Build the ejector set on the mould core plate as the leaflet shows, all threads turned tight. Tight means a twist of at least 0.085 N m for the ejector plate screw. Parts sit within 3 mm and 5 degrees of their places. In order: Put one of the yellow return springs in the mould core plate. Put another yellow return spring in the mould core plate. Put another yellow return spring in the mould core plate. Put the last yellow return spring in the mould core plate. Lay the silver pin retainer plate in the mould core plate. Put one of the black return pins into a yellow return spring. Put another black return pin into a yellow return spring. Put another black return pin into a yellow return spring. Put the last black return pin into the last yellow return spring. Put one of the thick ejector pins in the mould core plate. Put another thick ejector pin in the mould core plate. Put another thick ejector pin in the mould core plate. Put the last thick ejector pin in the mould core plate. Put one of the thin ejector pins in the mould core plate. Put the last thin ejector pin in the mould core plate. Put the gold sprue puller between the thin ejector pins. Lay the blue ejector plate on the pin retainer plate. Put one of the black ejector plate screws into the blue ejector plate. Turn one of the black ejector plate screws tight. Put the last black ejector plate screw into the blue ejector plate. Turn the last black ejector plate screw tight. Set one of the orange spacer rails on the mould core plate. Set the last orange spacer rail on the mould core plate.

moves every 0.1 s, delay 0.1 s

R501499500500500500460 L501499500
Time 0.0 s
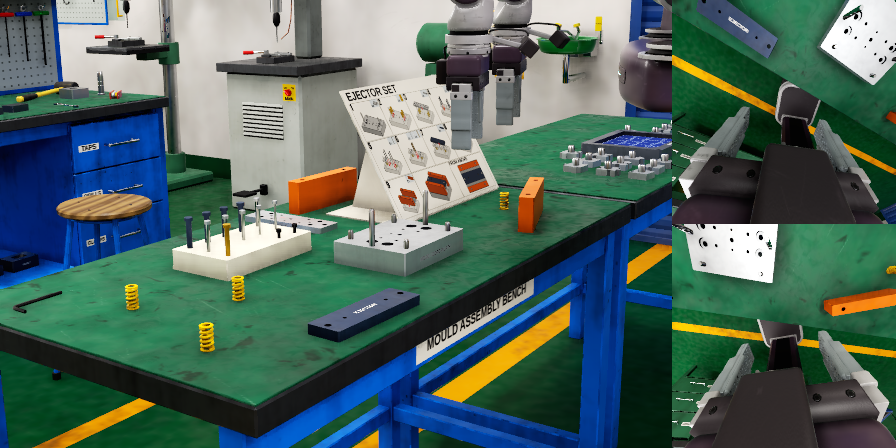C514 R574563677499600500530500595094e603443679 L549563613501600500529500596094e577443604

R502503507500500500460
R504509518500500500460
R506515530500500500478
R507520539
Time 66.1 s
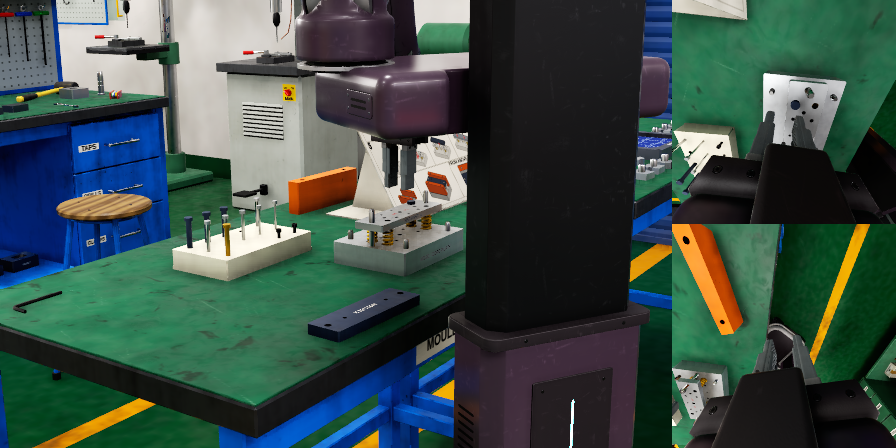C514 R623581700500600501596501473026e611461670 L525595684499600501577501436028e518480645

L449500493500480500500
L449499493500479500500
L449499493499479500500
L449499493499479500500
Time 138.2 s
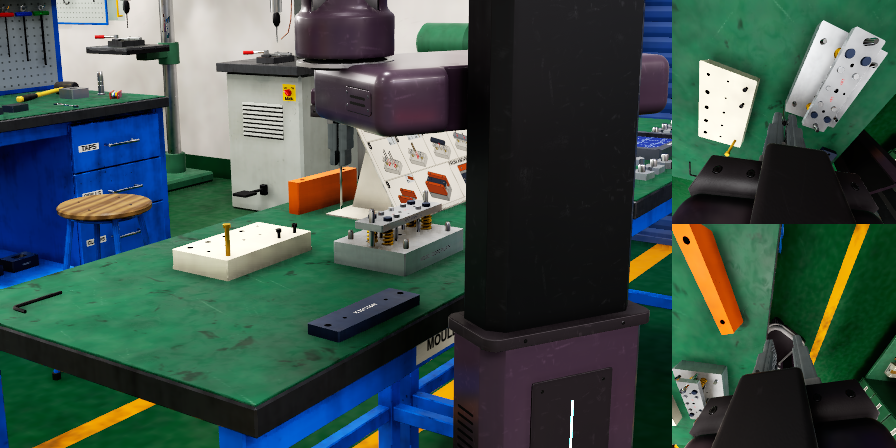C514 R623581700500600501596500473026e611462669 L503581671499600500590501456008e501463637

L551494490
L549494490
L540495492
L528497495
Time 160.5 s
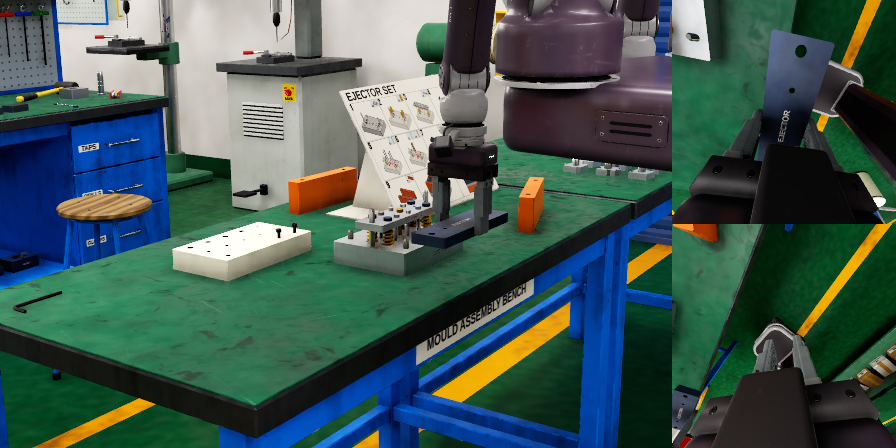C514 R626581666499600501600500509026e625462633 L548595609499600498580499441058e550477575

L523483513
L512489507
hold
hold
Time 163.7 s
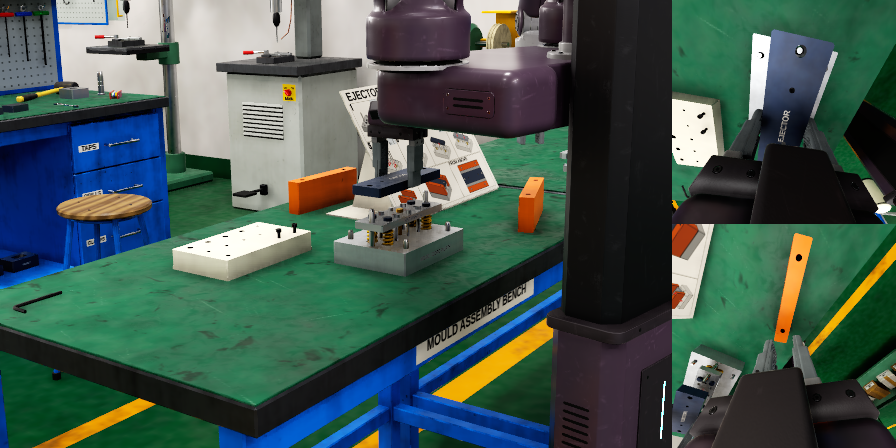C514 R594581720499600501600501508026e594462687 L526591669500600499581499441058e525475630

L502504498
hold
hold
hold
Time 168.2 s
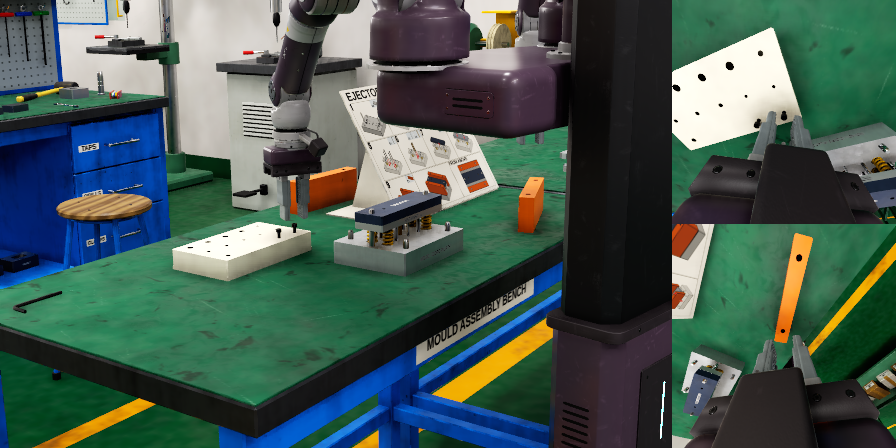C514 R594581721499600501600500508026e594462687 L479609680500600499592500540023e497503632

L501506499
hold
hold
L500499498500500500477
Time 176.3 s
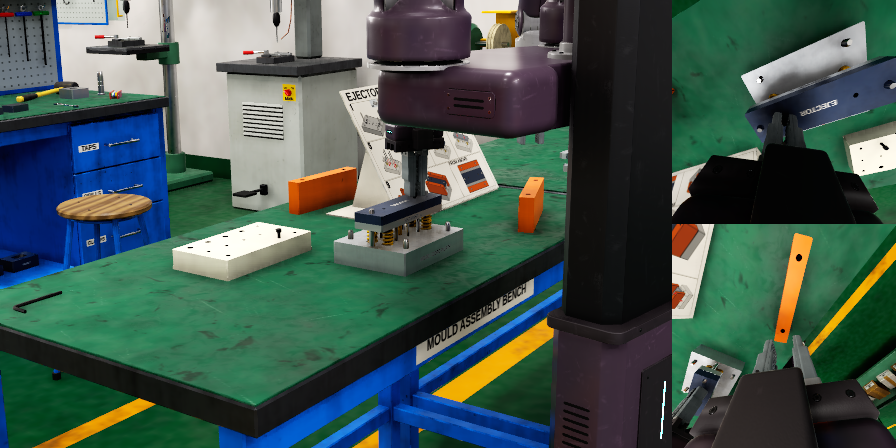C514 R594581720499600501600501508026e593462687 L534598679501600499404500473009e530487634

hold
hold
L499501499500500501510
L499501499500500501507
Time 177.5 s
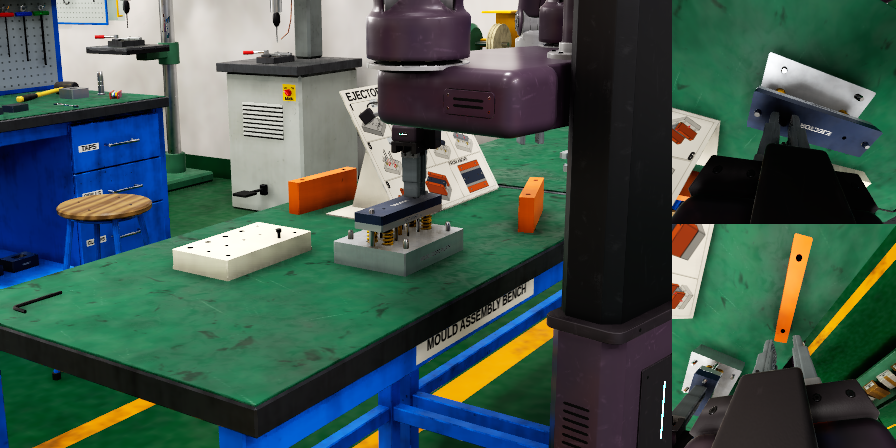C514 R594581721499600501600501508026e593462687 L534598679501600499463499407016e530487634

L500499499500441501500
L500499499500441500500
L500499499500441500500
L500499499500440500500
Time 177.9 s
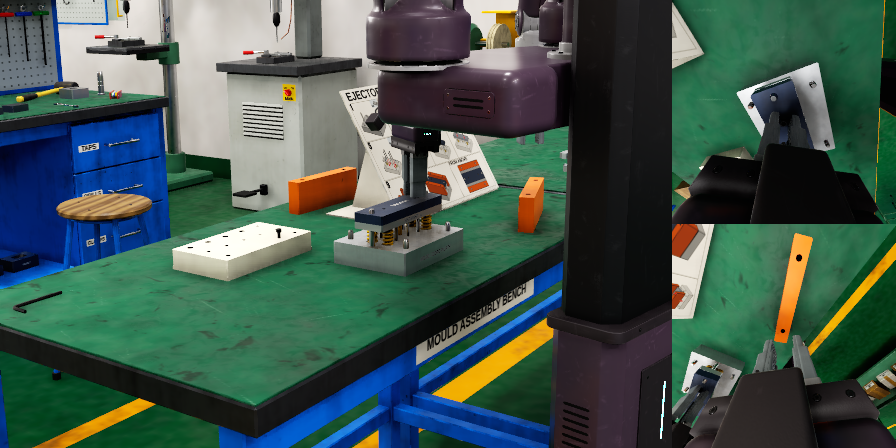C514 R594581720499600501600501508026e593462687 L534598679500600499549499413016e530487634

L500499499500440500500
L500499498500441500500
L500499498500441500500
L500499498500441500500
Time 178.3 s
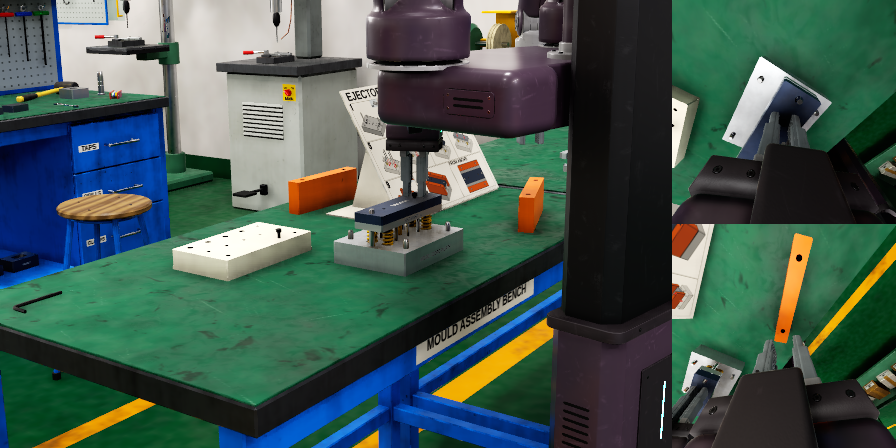C514 R594581721499600501600500508026e593462687 L534598679500600499599500484016e530487634

L500499499500441500500
L500500499500441500500
L500500498500441500500
L500499498501440500500
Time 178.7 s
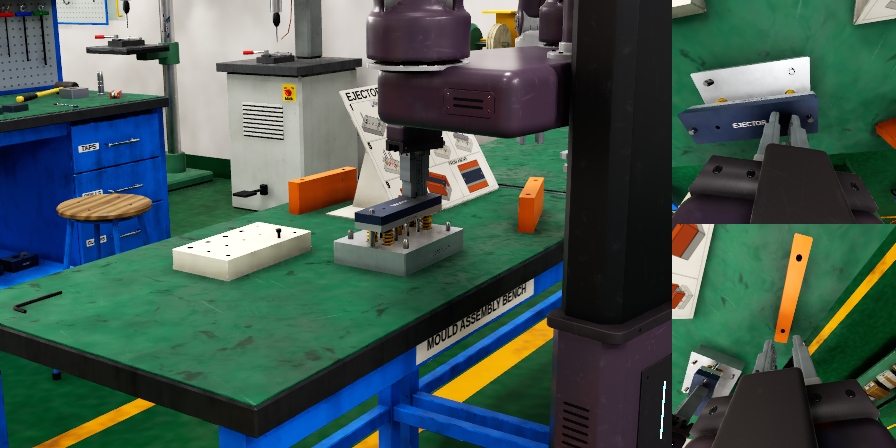C514 R594581720499600501600500508026e593462687 L534598679500600499575501566016e530488634

L500499499501440500500
L500499499500441500500
L500499498500441500500
L500499498500441500500
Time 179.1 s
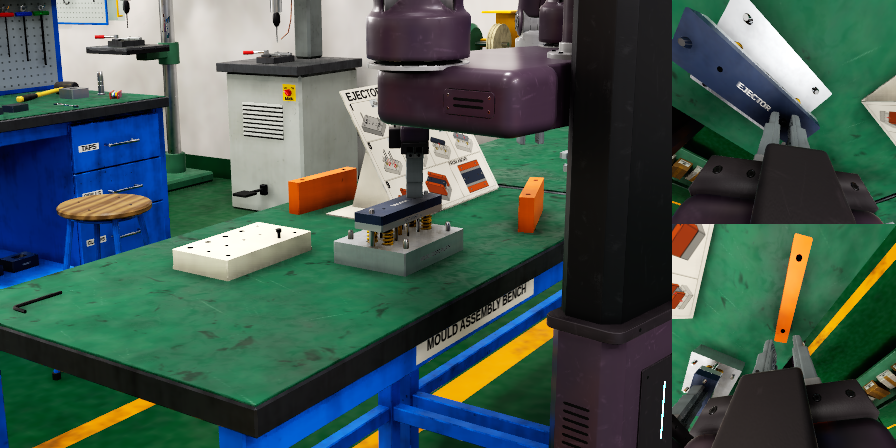C514 R594581720499600501600501508026e593462687 L534598679500600499495501600016e530488634

L500499499500441500500
L500499499500440500500
L500499498500444500500
L500499498500465500500
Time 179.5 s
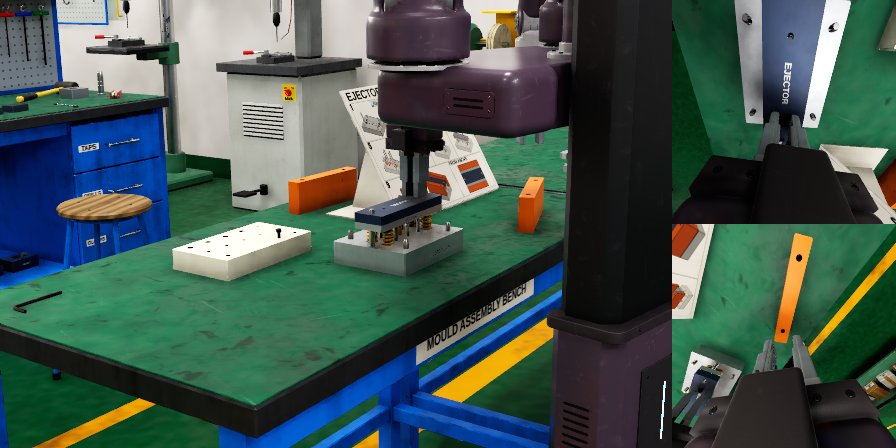C514 R594581721499600501600500508026e593462687 L534598679501600499419501559016e530488634

hold
hold
hold
hold
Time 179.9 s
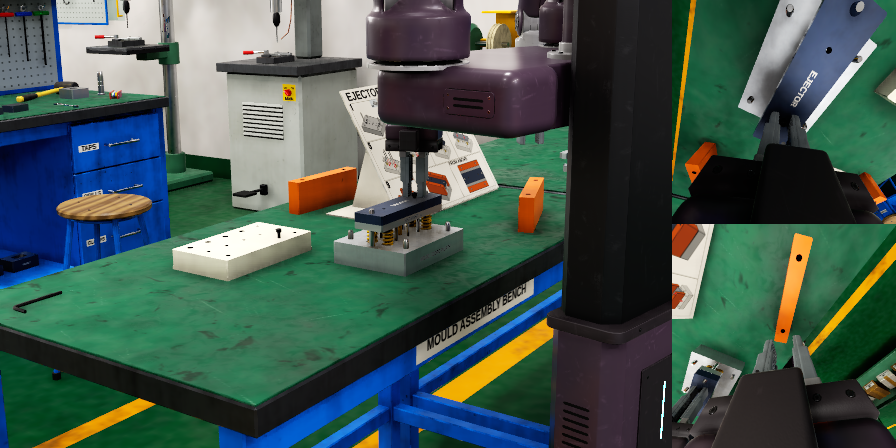C514 R594581721499600501600500508026e593462687 L534598679501600499405501531016e530487634

L500498498500500501484
hold
hold
hold
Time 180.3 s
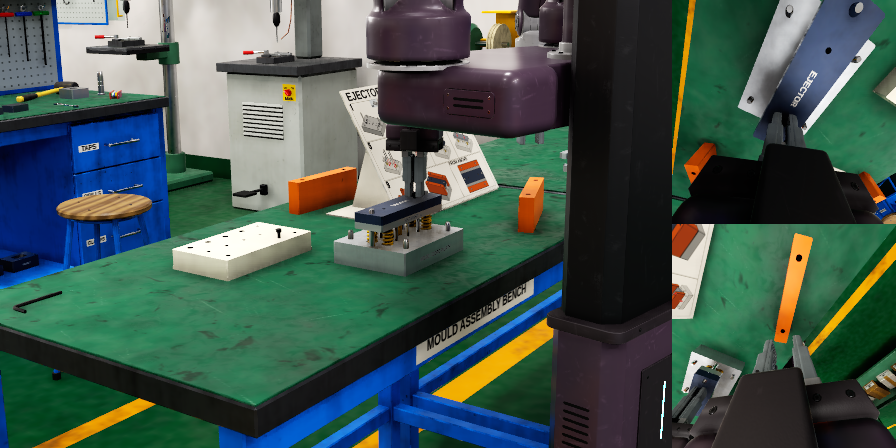C514 R594581721499600501600501508026e593462687 L534598679500600499405500531009e530487634

L500499499501504500500
L500499499501525499500
L500499499500547499500
L500499499500557500500
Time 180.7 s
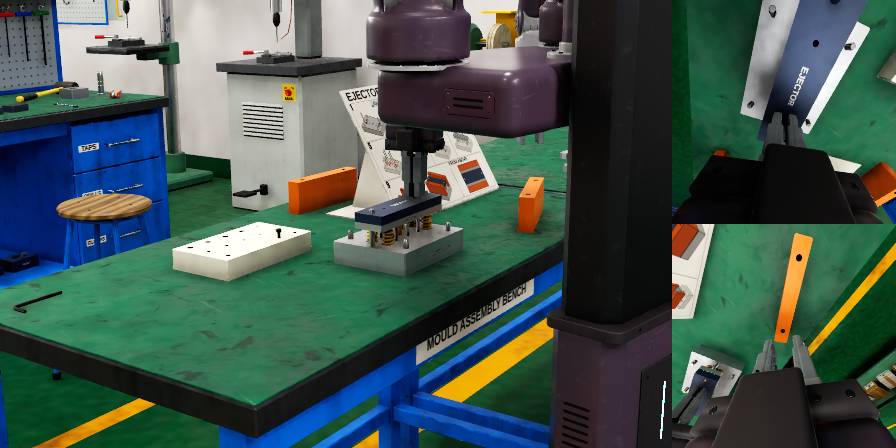C514 R594581720499600501600500508026e593462687 L534598679500600499416501554009e530487634

L500499499500559500500
L500499498500559500500
L500499498500559500500
L500499498500559500500
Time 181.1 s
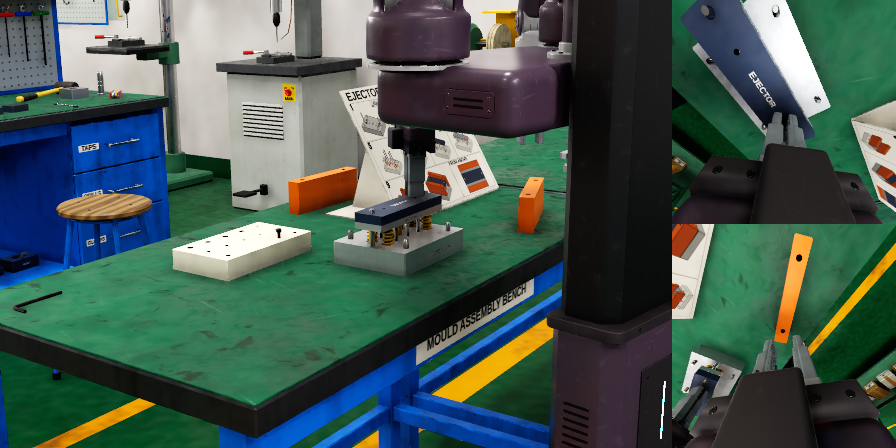C514 R594581721499600501600501508026e593462687 L534598679500600499489501599009e530487634

L500499498500559500500
L500499498500559500500
L500499498500559500500
L500499498500559500500
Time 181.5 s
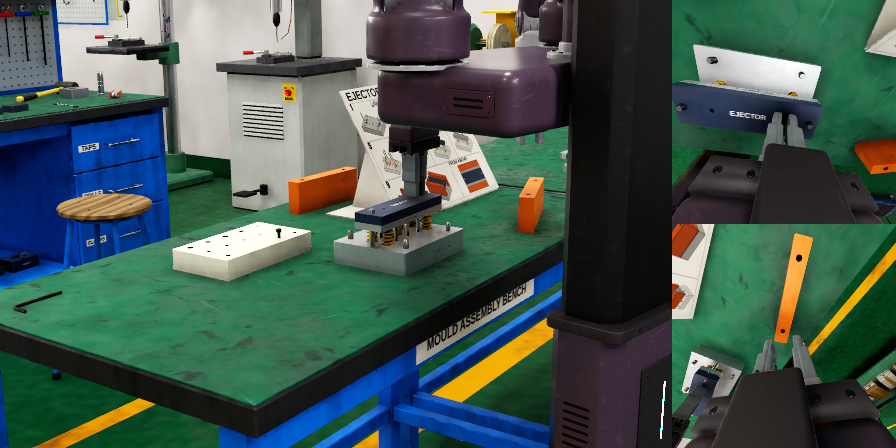C514 R594581721499600501600500508026e593462687 L534598679500600499570501571009e530487634

L500499498500559500500
L500499498500559500500
L500499498500559500500
L500499498500559500500
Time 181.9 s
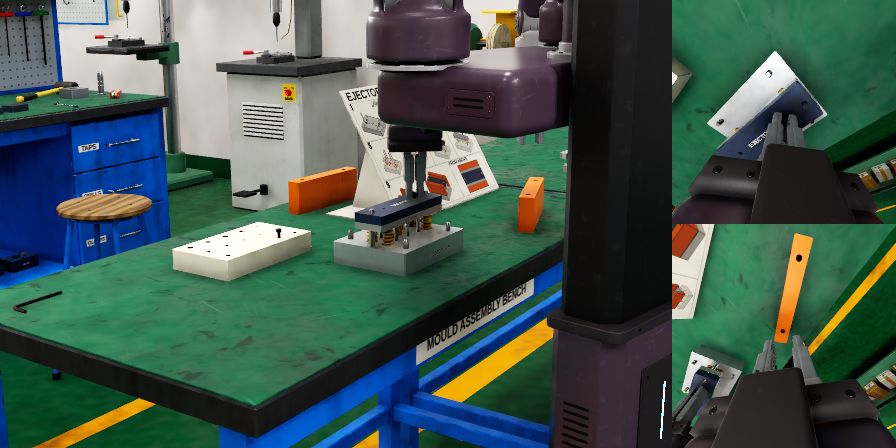C514 R594581721499600501600500508026e593462687 L534598679500600499600500491009e530487634

L500499498500559500500
L500499498500559500500
L500499498500559500500
L500499498500559500500
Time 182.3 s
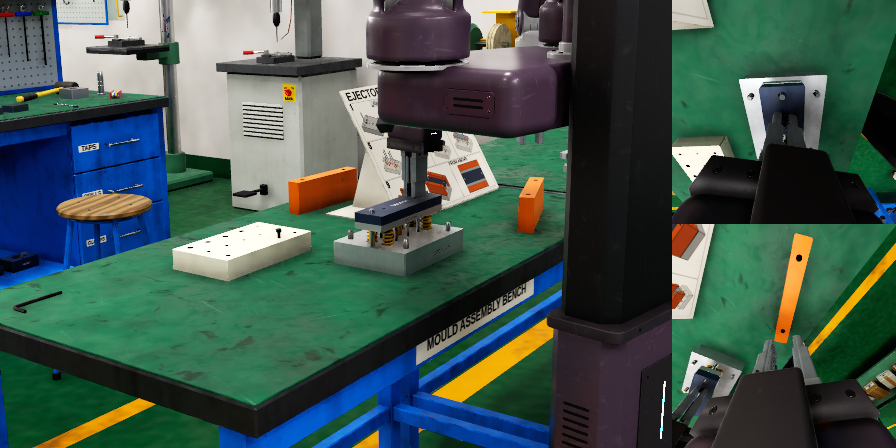C514 R594581721499600501600500508026e593462687 L534598679501600499556499417009e530487634

L500499498500559500500
L500499498501559500500
L500499498501559500500
L500499498500559500500
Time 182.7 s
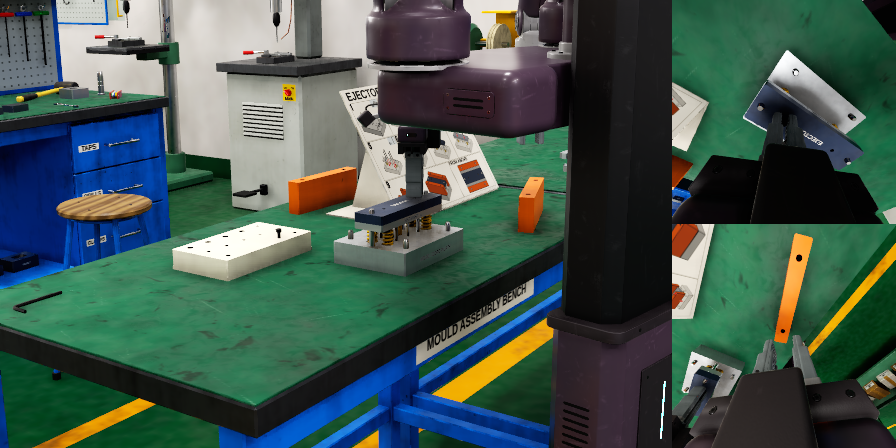C514 R594581721499600501600500508026e593462687 L534598679500600499471499404009e530487634

L500499498500560500500
L500499498500560500500
L500499498500555500500
L500499498500534500500
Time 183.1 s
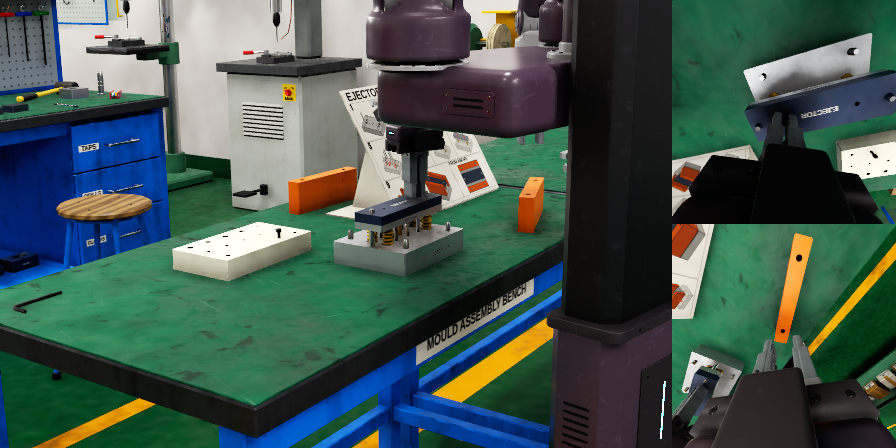C514 R594581721499600501600500508026e593462687 L534598679500600499407500463009e530488634

L500499498500512500500
hold
hold
L500499498500500500510
L500499498500500500507
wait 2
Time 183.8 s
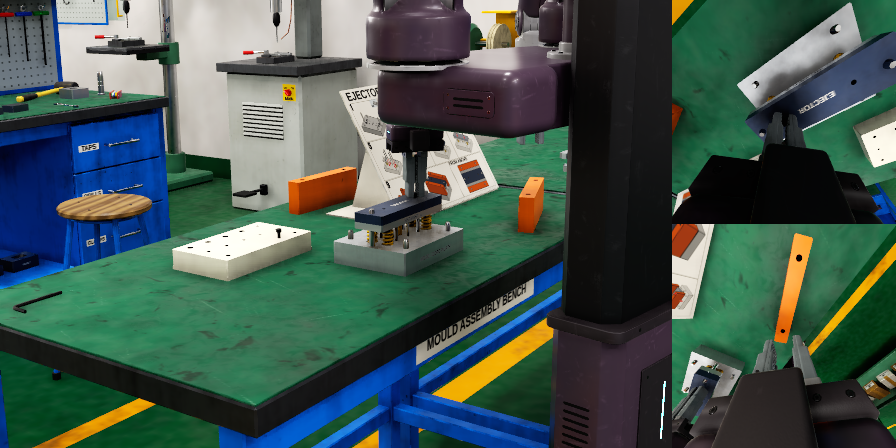C514 R594581721499600501600500508026e593462687 L534598679500600499402500482008e530488634

hold
hold
L500499499501496500500
L500499499501475500500
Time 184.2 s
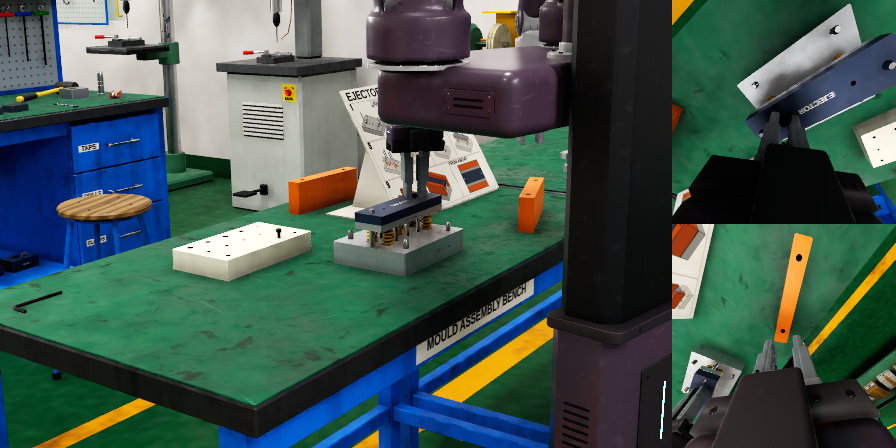C514 R594581720499600501600501508026e593462687 L534598679500600499402500482015e530488634

L500499499500453500500
L500499499500443500500
L500499499500441500500
L500499498500441500500
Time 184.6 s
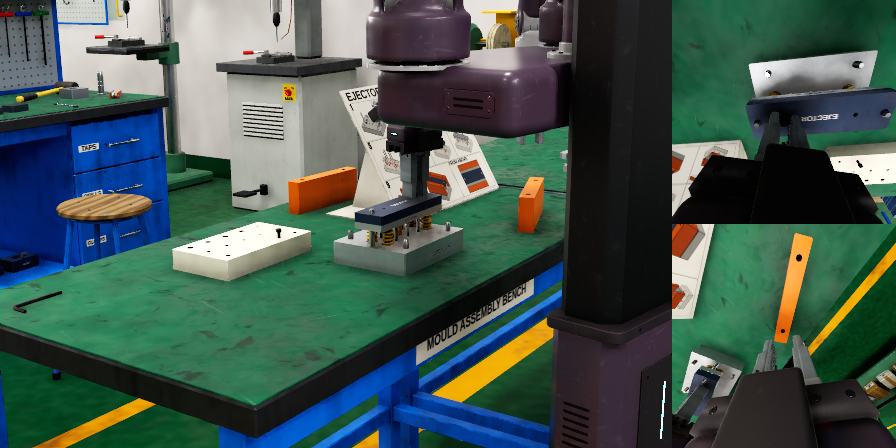C514 R594581721499600501600500508026e593462687 L534598679500600499428499431015e530488634

L500499498500441500500
L500499499500441500500
L500499499500441500500
L500499499500440500500
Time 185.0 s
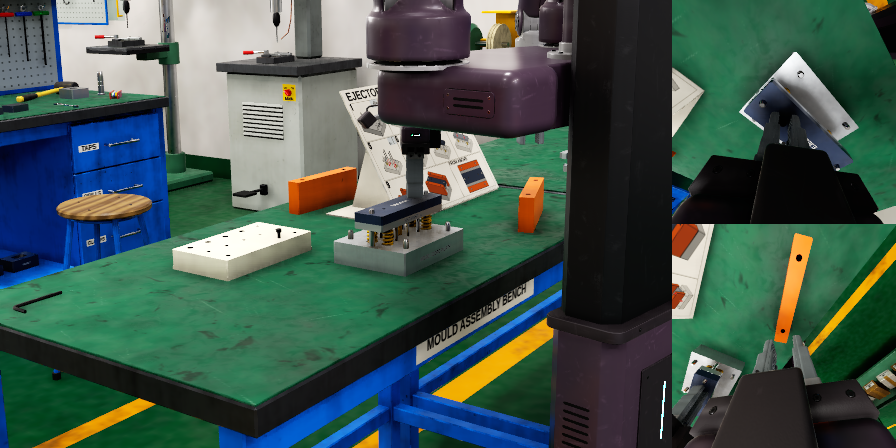C514 R594581720499600501600500508026e593462687 L534598679500600499508499400015e530487634

L500499498500441500500
L500499498500441500500
L500499498500441500500
L500499499500441500500
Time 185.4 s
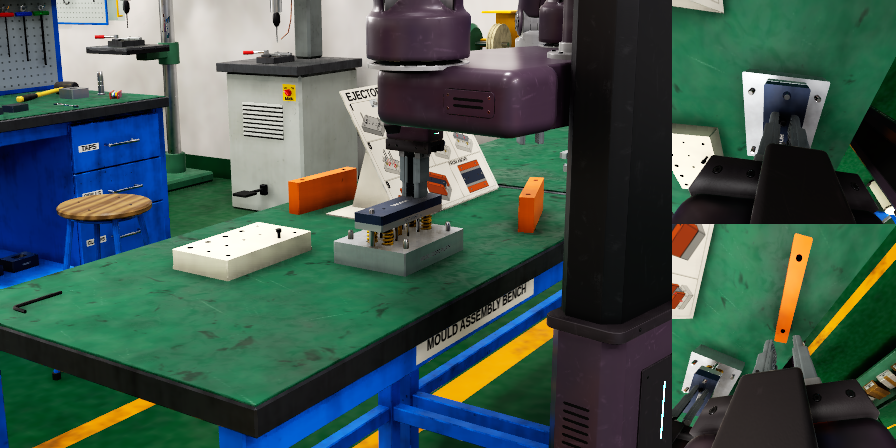C514 R594581721499600501600500508026e593462687 L534598679500600499583499444015e530487634

L500499499500441500500
L500499499500441500500
L500499499500441500500
L500499498500441500500
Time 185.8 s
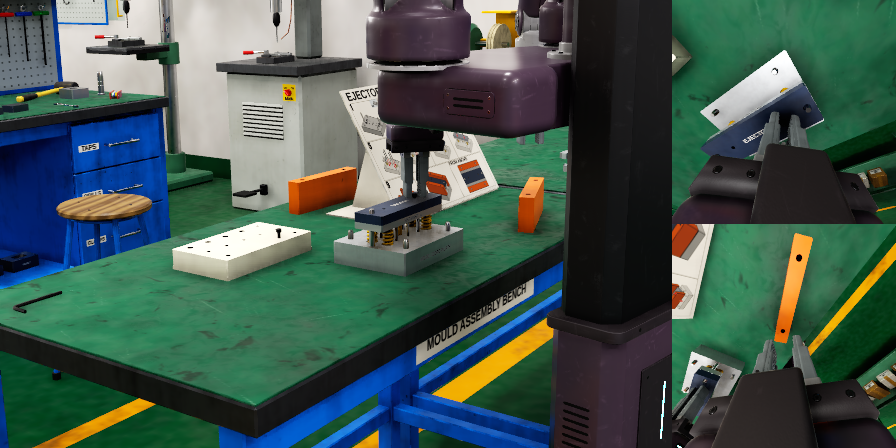C514 R594581721499600501600500508026e593462687 L534598679500600499596500529015e530488634

L500499498500441500500
L500499498500441500500
L500499499500441500500
L500499499500441500500
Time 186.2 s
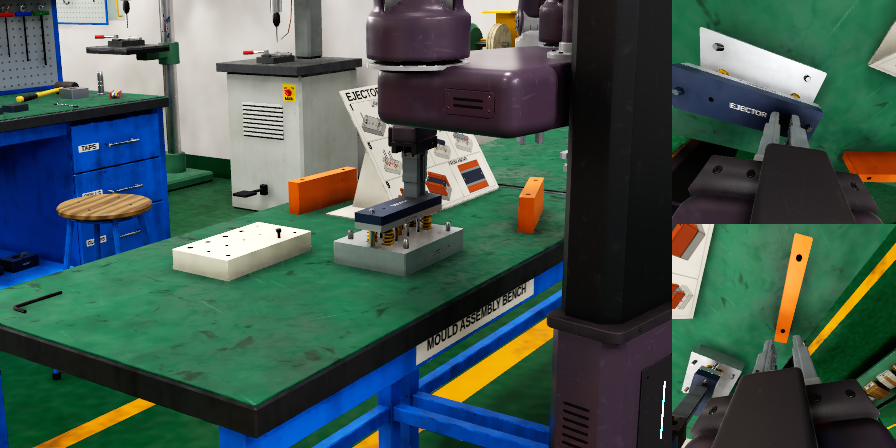C514 R594581720499600501600500508026e593462687 L534598679500600499538501592015e530488634

L500499498501441500500
L500499498501441500500
L500499498500441500500
L500499499500441500500
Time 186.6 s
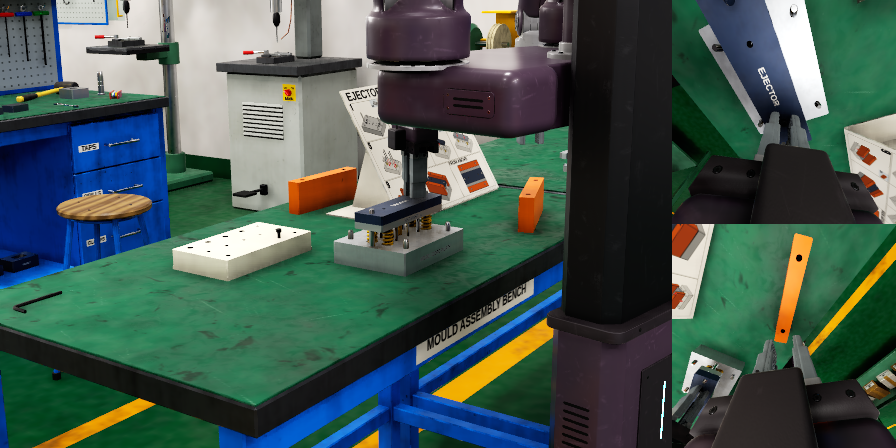C514 R594581721499600501600500508026e593462687 L534598679500600499452501588015e530487634

L500499499500445500500
L500499499500465500500
hold
hold
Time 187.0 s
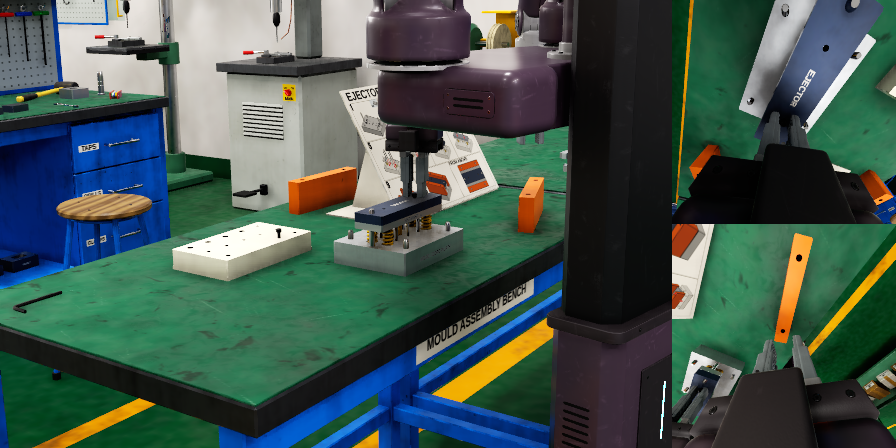C514 R594581721499600501600500508026e593462687 L534598679501600499405501532015e530488634

hold
L500499498500500500485
hold
hold
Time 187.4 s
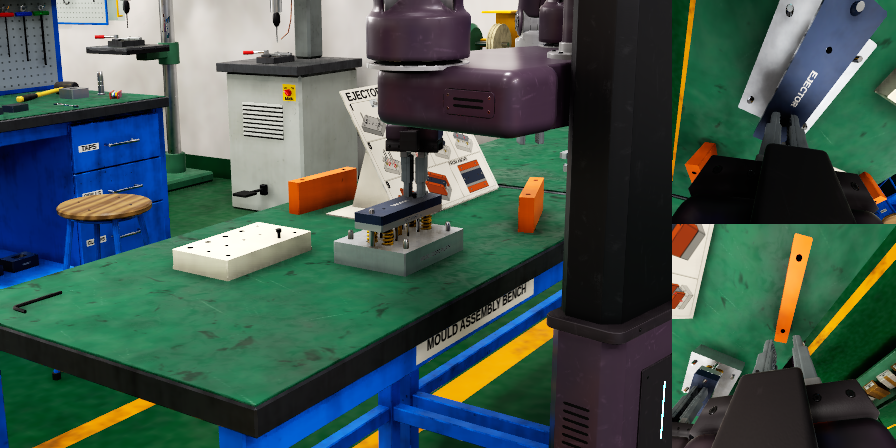C514 R594581721499600501600500508026e593462687 L534598679501600499405501531009e530488634

hold
L500499498500513500500
L500499498500537500500
L500499498501554500500
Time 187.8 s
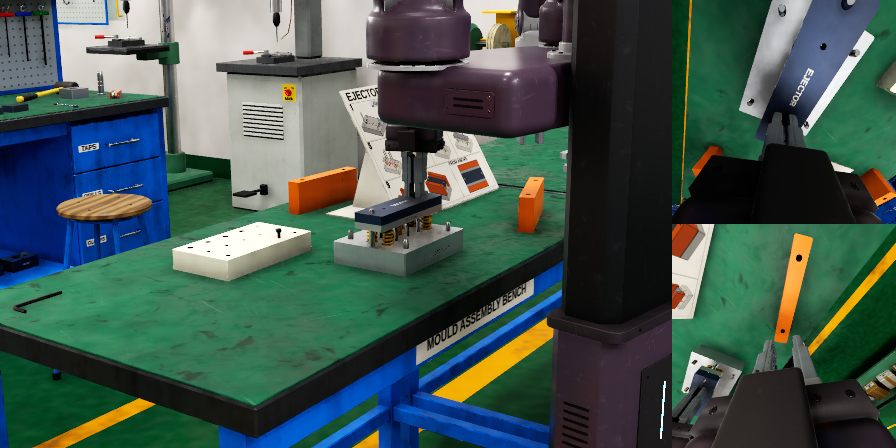C514 R594581721499600501600500508026e593462687 L534598679500600499411501545009e530488634

L500499498501559500500
L500499498500559500500
L500499498500559500500
L500499498500559500500
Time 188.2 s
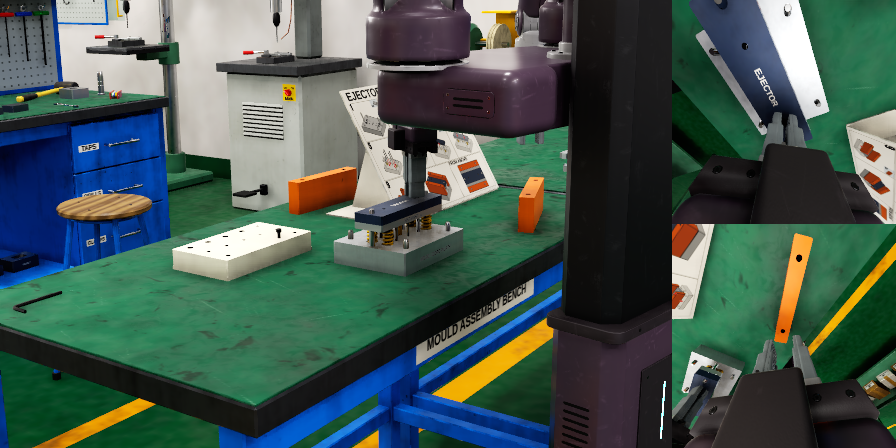C514 R594581721499600501600500508026e593462687 L534598679500600499478501597009e530487634

L500499498500559500500
L500499498500559500500
L500499498500559500500
L500499498500559500500
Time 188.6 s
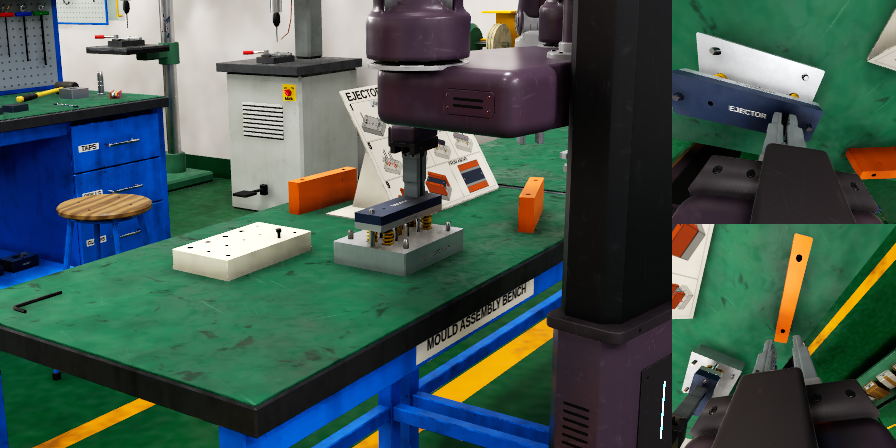C514 R594581721499600501600500508026e593462687 L534598679500600499562500579009e530487634

L500499498500559500500
L500499498500559500500
L500499498500559500500
L500499498500559500500
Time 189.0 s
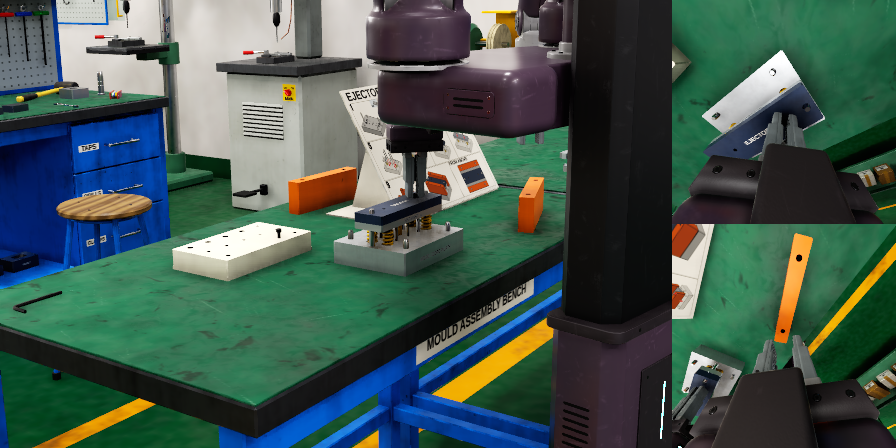C514 R594581721499600501600500508026e593462687 L534598679500600499600500502009e530488634

L500499498500559500500
L500499498500559500500
L500499498500559500500
L500499498500559500500
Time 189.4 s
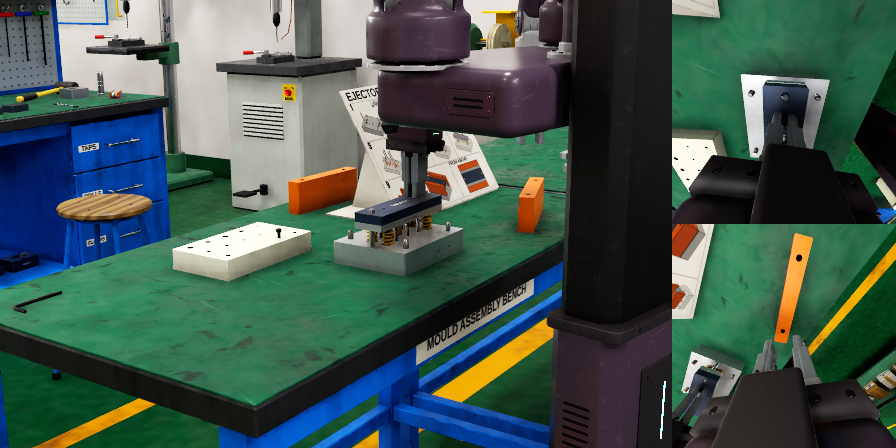C514 R594581721499600501600500508026e593462687 L534598679500600499564499424009e530488634

L500499498500559500500
L500499498501559500500
L500499498501559500500
L500499498500559500500
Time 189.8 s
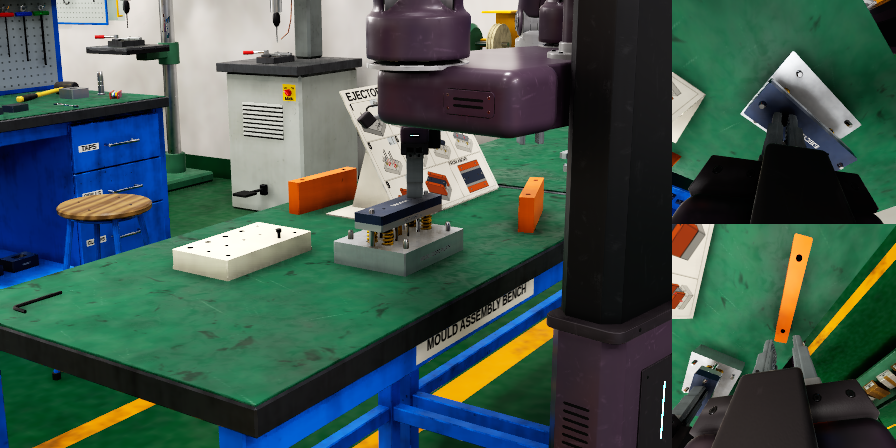C514 R594581721499600501600500508026e593462687 L534598679500600499481499402009e530488634

L500499498500559500500
L500500498500560500500
L500500498500560500500
L500500498500546500500
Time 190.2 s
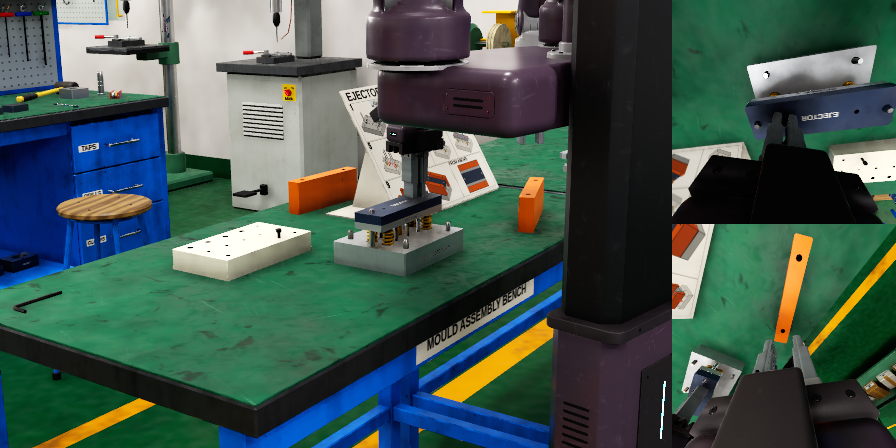C514 R594581720499600501600500508026e593462687 L534599679500600499412499453009e530488634

L500499498500522500500
hold
hold
L500499498500500500510
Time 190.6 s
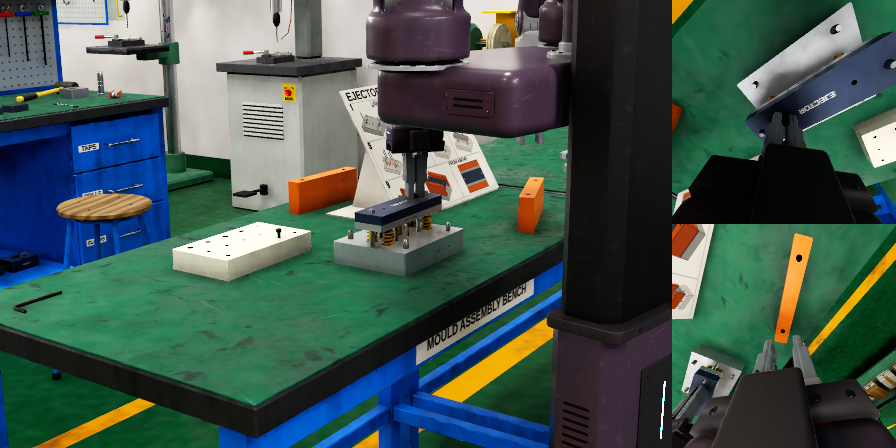C514 R594581721499600501600500508026e593462687 L534599679500600499402500482009e530488634

L500499498500500500507
hold
L500499499
L500499500500496500500
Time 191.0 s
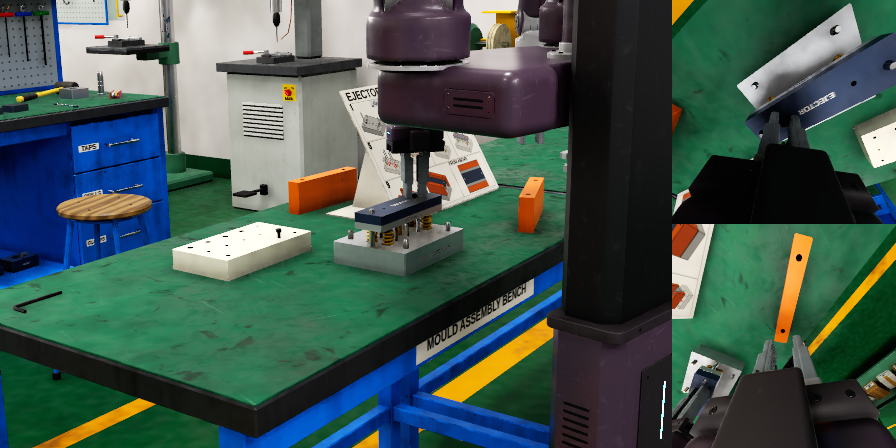C514 R594581720499600501600501508026e593462687 L534599679500600499402500482016e530488634

L500499499500475500500
L500499499501453500500
L500499499501443500500
L500499498500441500500
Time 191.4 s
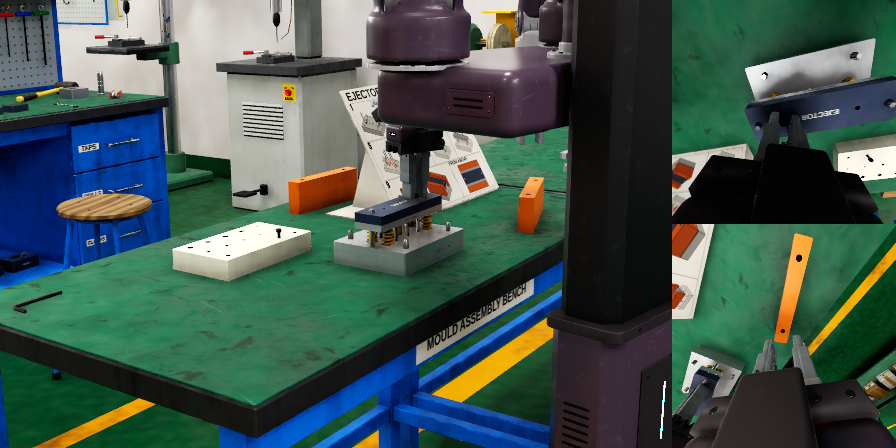C514 R594581721499600501600500508026e593462687 L534599679500600499420500439016e530488634

L500499498500441500500
L500499499500440500500
L500499499500440500500
L500499499500441500500
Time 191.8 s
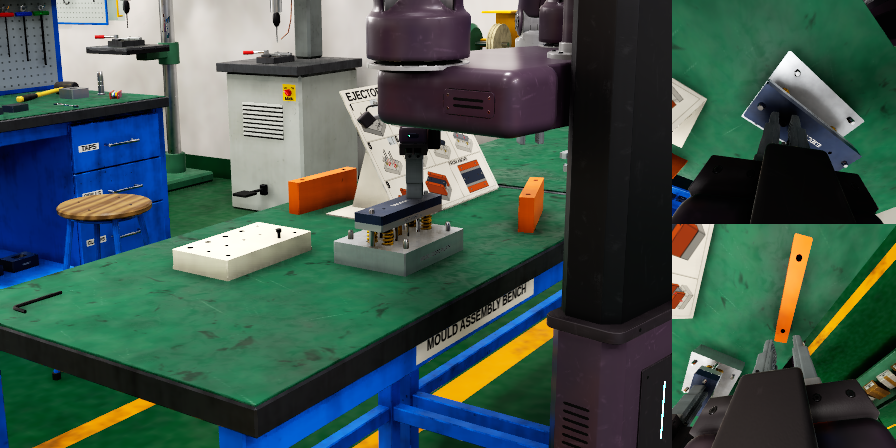C514 R594581720499600501600500508026e593462687 L534599679500600499497499400016e530488634

L500499498500441500500
L500499498500441500500
L500499498500441500500
L500499499500441500500
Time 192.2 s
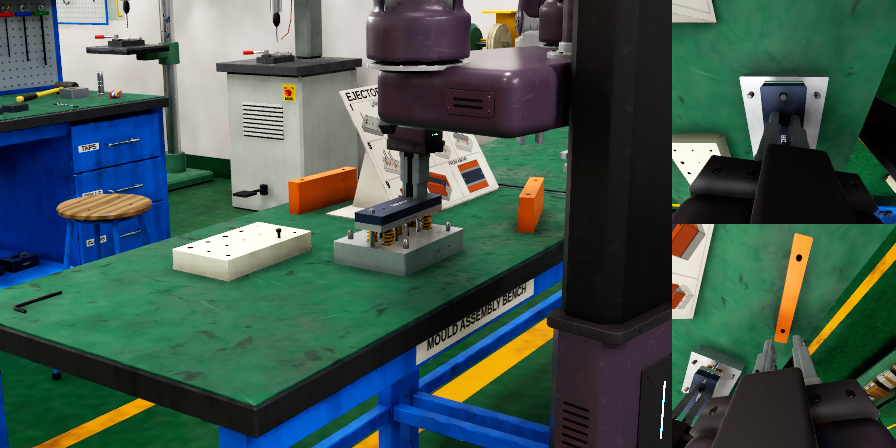C514 R594581720499600501600500508026e593462687 L534599679500600499576500435016e530488634

L500499499500441500500
L500499499500441500500
L500499498500441500500
L500499498500441500500
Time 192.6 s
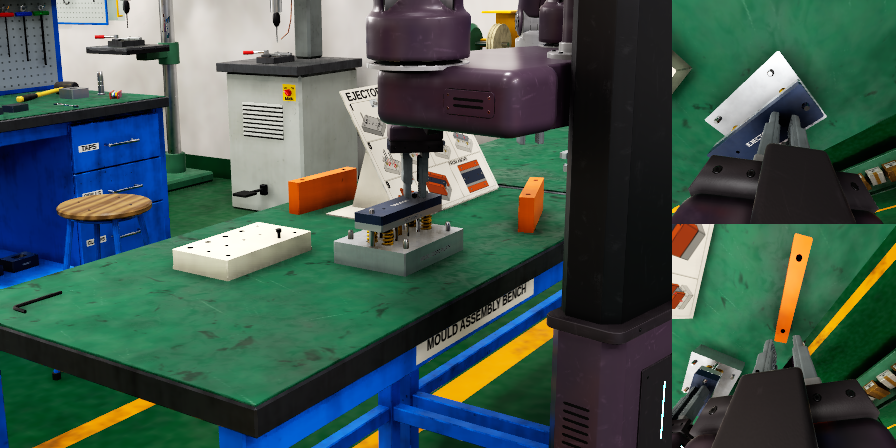C514 R594581721499600501600500508026e593462687 L534599679500600499598500518016e530488634

L500499498500441500500
L500499499500441500500
L500499499500441500500
L500499498500440500500
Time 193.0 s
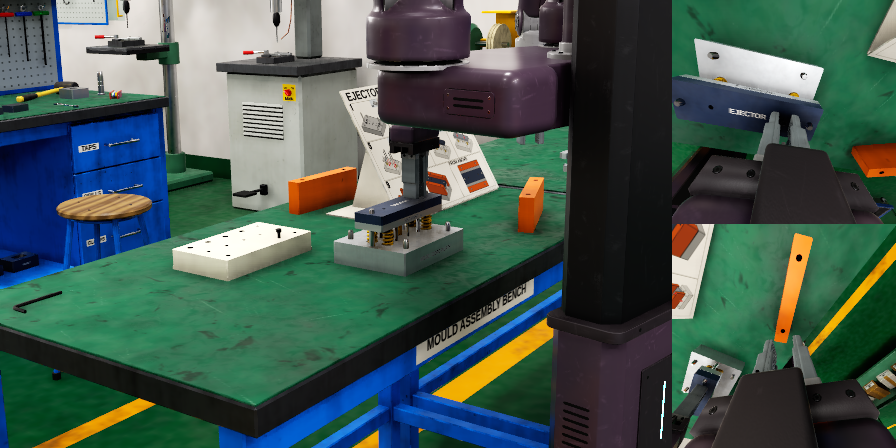C514 R594581720499600501600500508026e593462687 L534599679500600499548501588016e530488634

L500499498501441500500
L500499499501441500500
L500499499500441500500
L500499499500441500500
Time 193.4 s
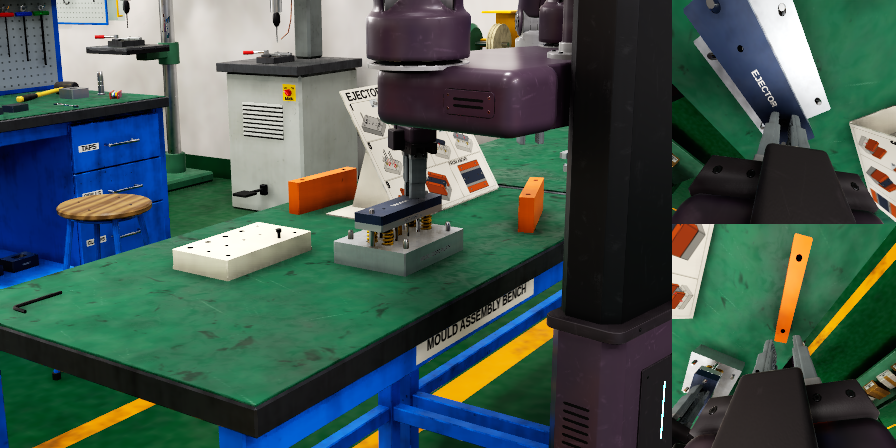C514 R594581720499600501600501508026e593462687 L534599679500600499462501592016e530488634

L500499498500441500500
L500499498500445500500
L500499498500466500500
L500499499500488500500
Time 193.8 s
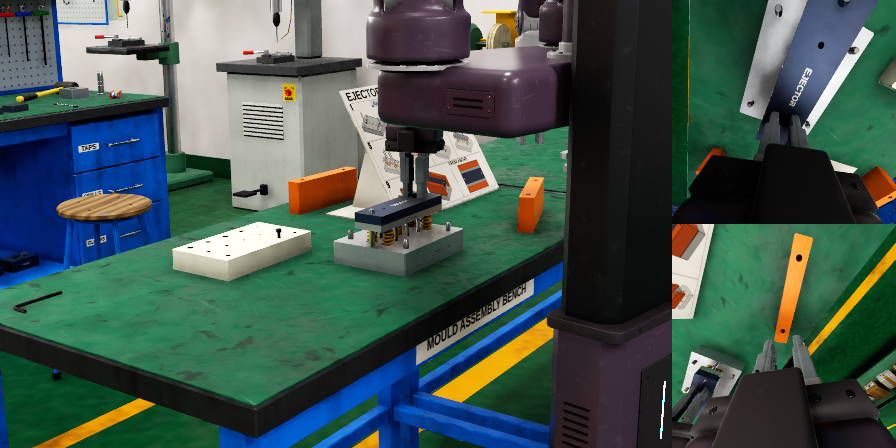C514 R594581721499600501600500508026e593462687 L534599679501600499407501535016e530488634

hold
hold
L500499498501500501484
hold
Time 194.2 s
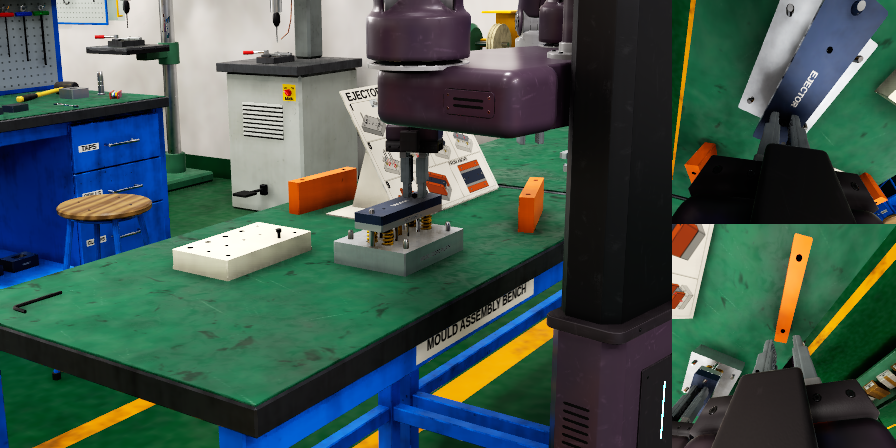C514 R594581721499600501600500508026e593462687 L534599679501600499405501531013e530488634

L500499498500500500500
hold
L500499498500504500500
L500499498500525500500
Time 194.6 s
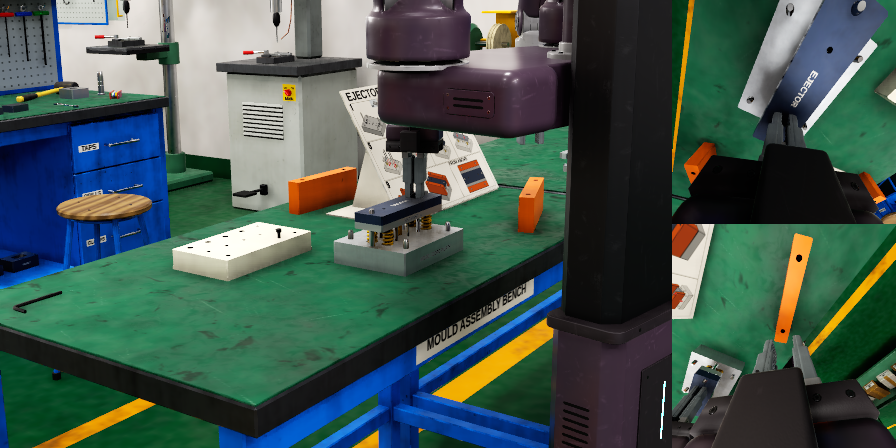C514 R594581721499600501600501508026e593462687 L534599679500600499405500532009e530488634

L500499498500547500500
L500499498500557500500
L500499498500559500500
L500499498500559500500
